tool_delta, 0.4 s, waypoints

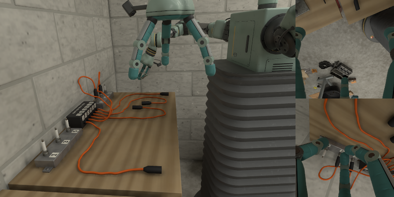R -67 283 1168, -48 88 6, -15 -1 -99, 23, tips 0 -41 147, 8 4 147, -7 4 147. L 41 79 404, 0 100 0, -2 0 100, 142, tips 0 82 147, 71 -41 147, -71 -41 147. Base. Camera 425, -1 34 94, 100 4 0

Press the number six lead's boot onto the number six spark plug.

R618453484502574504499t500499500i500499500m501501500 L500500500500500500500 B500500500
